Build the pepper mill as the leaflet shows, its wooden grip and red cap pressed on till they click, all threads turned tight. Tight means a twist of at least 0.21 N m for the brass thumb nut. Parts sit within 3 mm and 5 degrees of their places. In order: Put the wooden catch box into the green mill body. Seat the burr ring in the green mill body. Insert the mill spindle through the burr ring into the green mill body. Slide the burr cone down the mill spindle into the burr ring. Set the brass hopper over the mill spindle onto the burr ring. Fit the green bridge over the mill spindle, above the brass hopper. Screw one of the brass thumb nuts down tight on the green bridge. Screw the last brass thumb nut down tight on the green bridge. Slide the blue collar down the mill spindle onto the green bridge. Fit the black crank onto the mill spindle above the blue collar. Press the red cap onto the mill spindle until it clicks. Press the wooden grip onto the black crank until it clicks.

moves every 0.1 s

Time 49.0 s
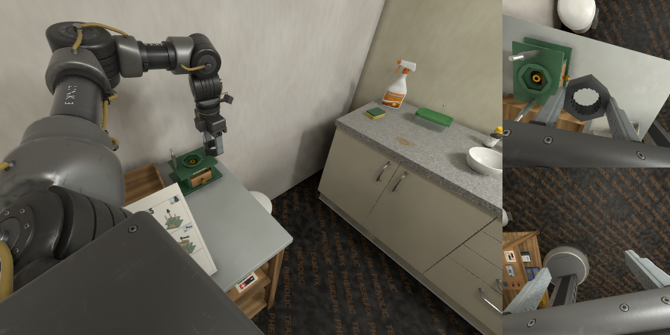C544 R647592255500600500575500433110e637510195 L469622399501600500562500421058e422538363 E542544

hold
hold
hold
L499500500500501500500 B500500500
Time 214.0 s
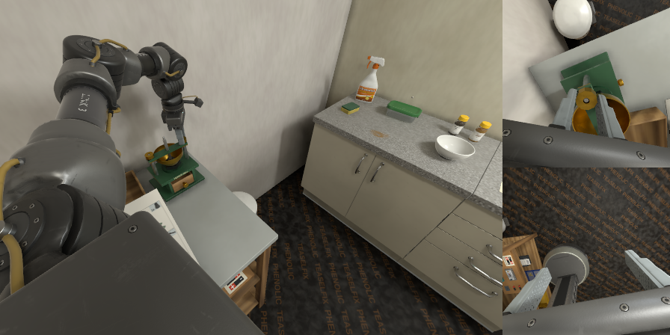C544 R647593255500600500575500433110e637512195 L435632422499600501513501401029e422544364 E542544

L500501499499558500500
L500501499499558500500e502502501
L500501498499558501500
L500501498499558501500e499502500
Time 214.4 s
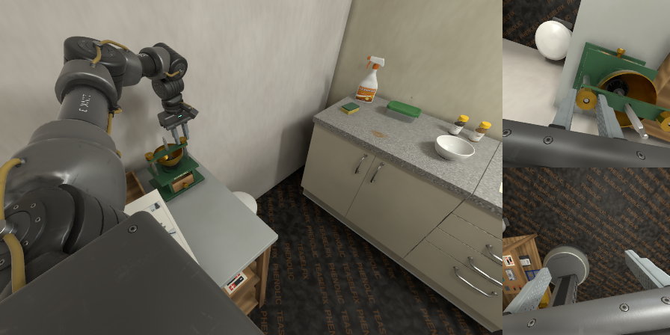C544 R647593255500600500575500433110e638512195 L435633422499600501425500434029e422545364 E542544

L500501498499558500500
L500501498499557500500
L499501498499557501500e500500500
L499501498499557501500
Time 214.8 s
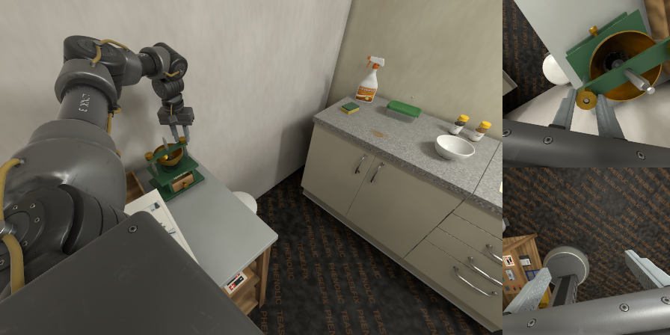C544 R647593255500600500575500433110e637511195 L435632422500600501401500513029e422545364 E542544

L499501498499558501500e499502500
L499501498499558501500
L499501498499558501500e499501500
L498501498499557501500
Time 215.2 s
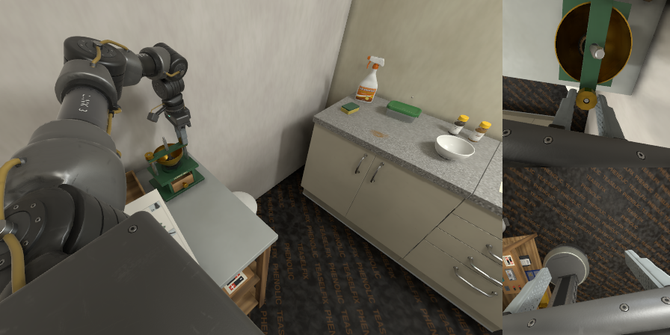C544 R647593255500600500575500433110e637512195 L435633422500600501445499584029e422545364 E542544

L498501498499557501500e499502500
L498501499499555500500
L500500499499535500500
L501500499500513500490
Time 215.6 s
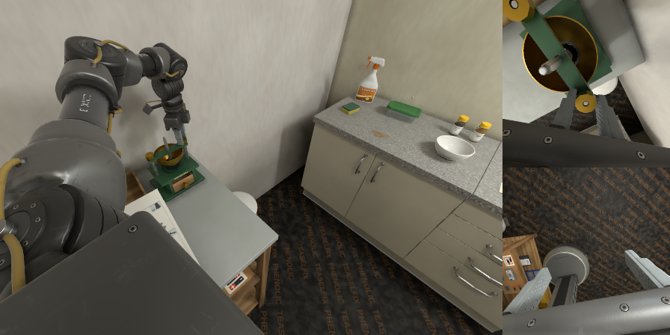C544 R647593255500600500575500433110e638512195 L435633422499600500504500600029e423545364 E542544

L502500499500503500500
hold
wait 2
L502500499500501500514
hold
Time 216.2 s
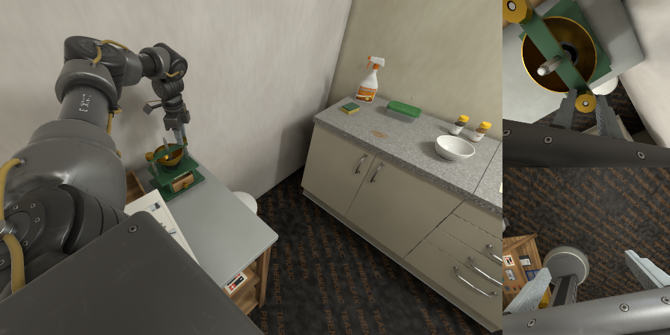C544 R647593255500600500575500433110e638512195 L434633422499600501505499600029e423545364 E542544

hold
hold
L500500499
hold
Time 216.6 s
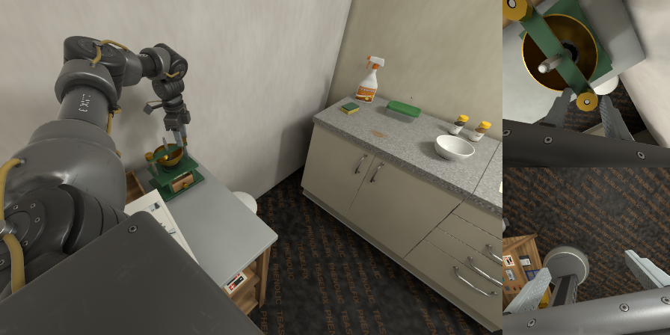C544 R647593255500600500575500433110e637512196 L435633422499600500505500600043e422545364 E542544

hold
hold
hold
L503484498500494500500
L506469496500487500500
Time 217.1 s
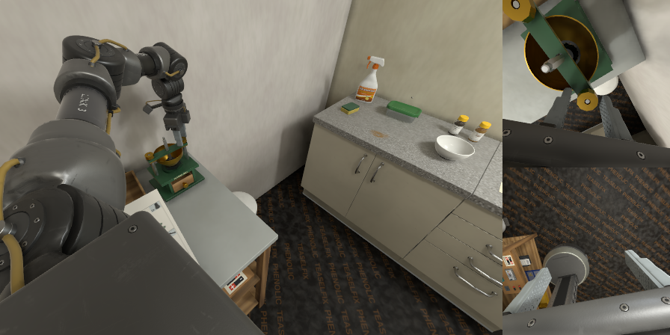C544 R647593255500600500575500433110e638512195 L435630421499600500502500600043e422544364 E542544

L509470493500480500500
L511478490500474500500
L513484490500471500500
L513487491500471500500
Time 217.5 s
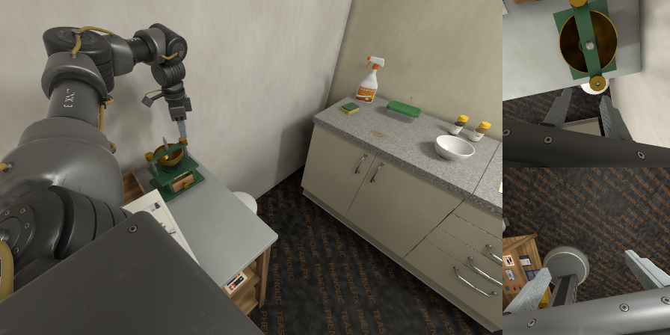C544 R647593255500600500575500433110e638512196 L440620418499600501466499594043e419540363 E542544

L513488491500471500500
L513488490500471500500
L513488490500471500500
L512489491500474500500
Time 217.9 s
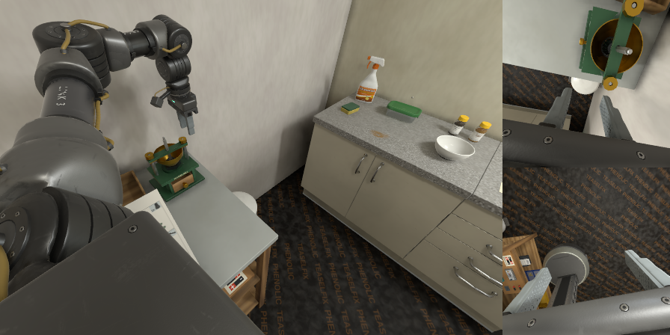C544 R647593255500600500575500433110e638512195 L445615414499600501434499575043e418537361 E542544

L507493494500484500500
L502498498500494500500
hold
hold
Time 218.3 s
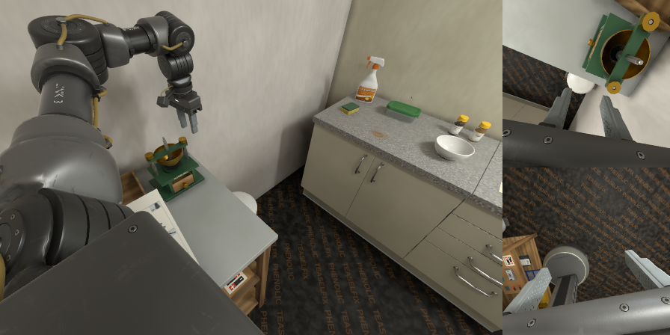C544 R647593255500600500575500433110e638512196 L447613413499600500420499560043e418536361 E542544

hold
B500500505
B500500513
B500500523
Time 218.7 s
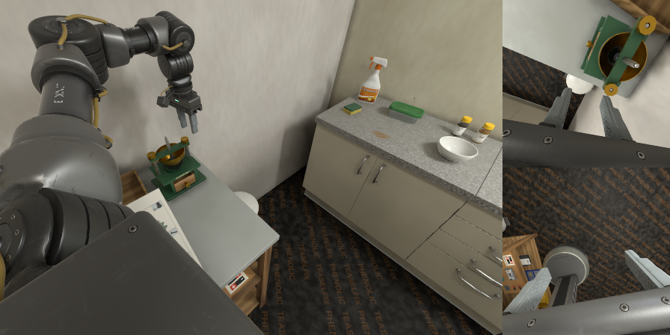C544 R647593255500600500575500433110e637512197 L447613413499600500420499560043e417536361 E542544

L498500500 B500500532
R498499502 B500500541
L498501500 B500500549
B500500555
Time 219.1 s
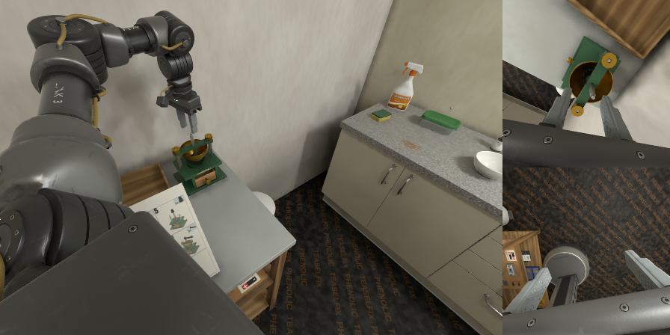C544 R647593255500600500575500433110e637512196 L447613412499600500420499560043e418535361 E542544

R500500500 L499500500 B500500562
B500500568
R499500501 B500500572
L498500499500499499500 B500500575
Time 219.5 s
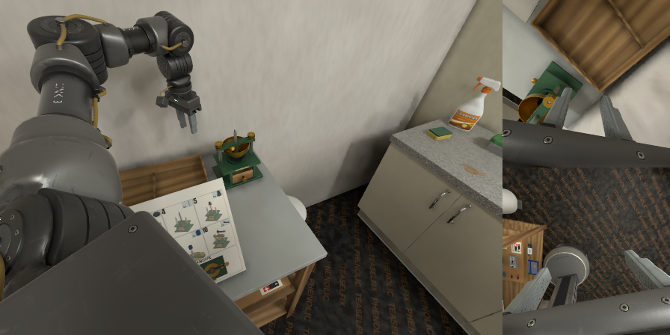C544 R647593256500600500575500433110e637512196 L447613413499600500420499560043e418536361 E542544

B500500579
L499499499500500500500 B500500581
B500500581
B500500580
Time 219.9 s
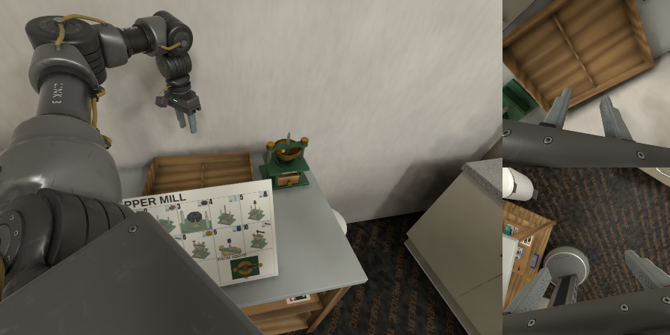C544 R647593256500600500575500433110e638512196 L446613412499600500420499560043e417535361 E542544

B500500578
B500500574
B500500571
B500500566
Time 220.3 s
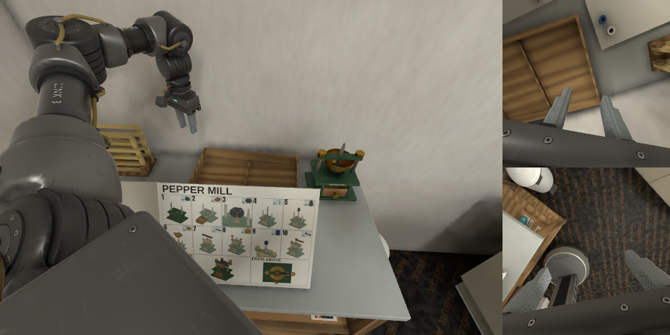C544 R647593256500600500575500433110e638512196 L446613412499600500420499560043e417536360 E542544

L501500500 B500500559
B500500552
B500500544
R501500498 B500500537
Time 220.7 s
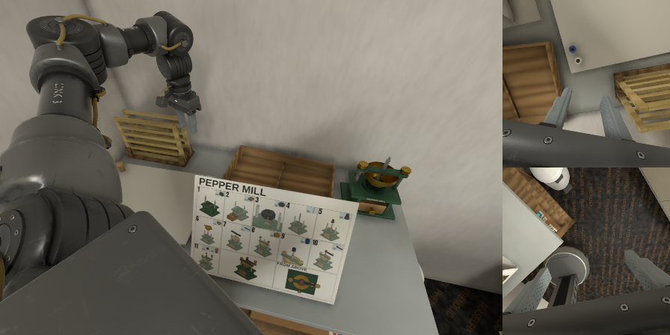C544 R647593256500600500575500433110e638512196 L447613412499600500420499560043e418536361 E542544

L501499499 B500500529
B500500519
L502499500 B500500509
R501500498
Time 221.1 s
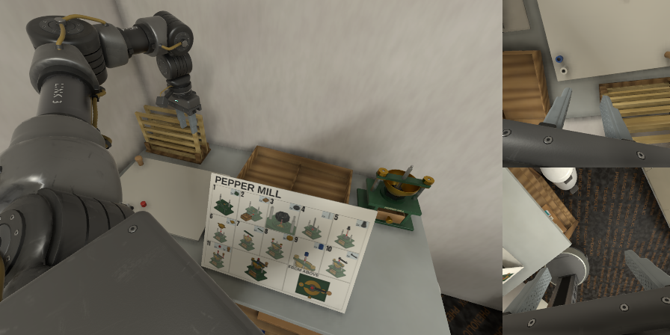C544 R647593255500600500575500433110e638512196 L447613412500600500420499560043e418535361 E542544

hold
hold
L500500500
hold
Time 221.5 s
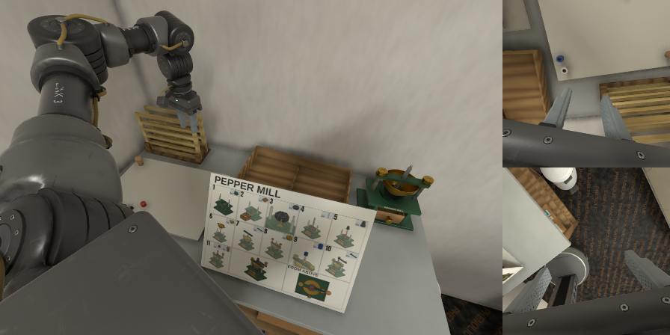C544 R647593255500600500575500433110e637512196 L447613413499600500420499560043e418535361 E542544

hold
hold
hold
L505511496500491500497
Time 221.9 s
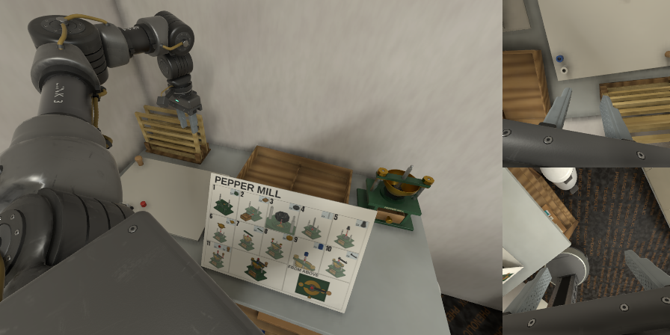C544 R647593255500600500575500433110e638512195 L447613413499600500420499560043e418535361 E542544

L509524492500481500500
L511531491500476500500
L512533491500474499500
L513534489500473499500
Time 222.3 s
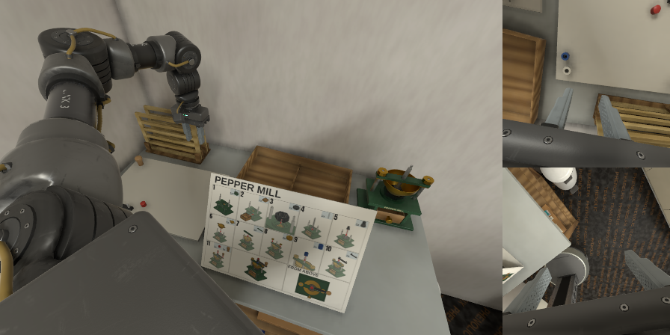C544 R647593255500600500575500433110e638512195 L452625409499600500405499530040e418541362 E542544

L513534489500473500500
L513533489500473500500
L514534489501473499497
L514534490501473499500
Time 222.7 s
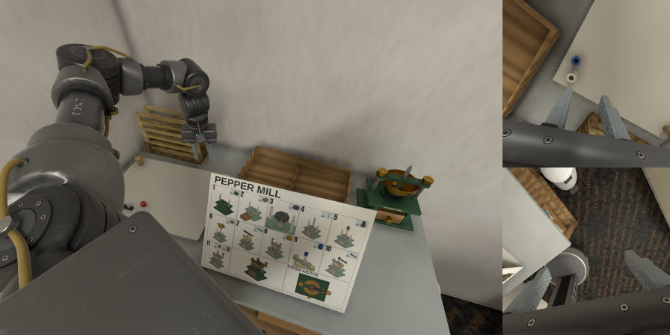C544 R647593255500600500575500433110e637512196 L458640404499600500401499490040e419548363 E542544

L513534490500473499500e508512504
L513534490500473500500
L512533490500474500500
L509532492500480499500
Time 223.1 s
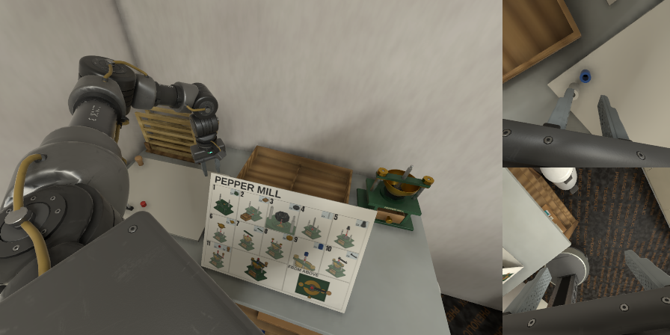C544 R647593255500600500575500433110e638512195 L463653401499600500410499456037e424555365 E542544

L506529495500487499500
L503517498
L500506499
L500500500501500500500
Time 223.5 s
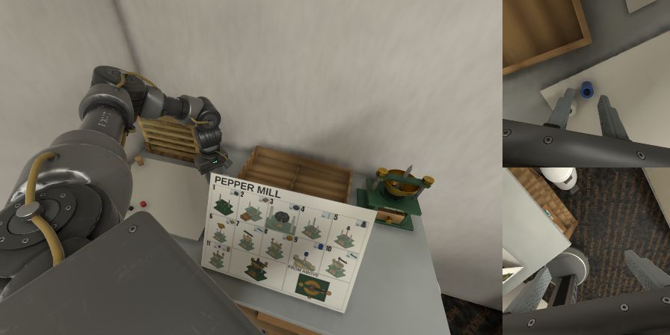C544 R647593255500600500575500433110e638512195 L465663399500600500419500441037e427559366 E542544

hold
L500499500500500500500
hold
L499501500
